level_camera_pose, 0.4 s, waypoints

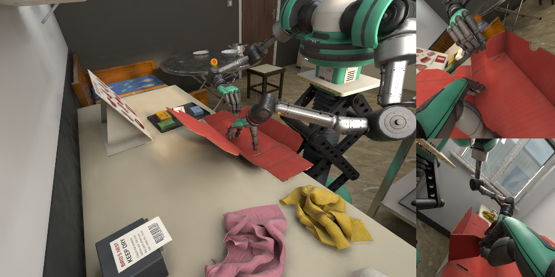R 101 419 874, 24 87 -44, 42 -50 -76, 0, tips 14 39 124, 22 48 125, 4 50 124, -12 51 122, -28 53 110. L 107 482 717, -3 100 2, 56 3 -83, 96, tips 15 11 123, 21 -104 125, 4 -106 125, -13 -107 122, -28 -104 102. Base. Camera 1298, -4 54 84, 100 8 0
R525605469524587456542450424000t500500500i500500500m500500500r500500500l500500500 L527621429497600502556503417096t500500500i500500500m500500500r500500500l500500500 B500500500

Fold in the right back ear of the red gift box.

R505602480515587452527450418000t501503499i500502500 L528624429500600499556499417087t500496501i500498500m502505502
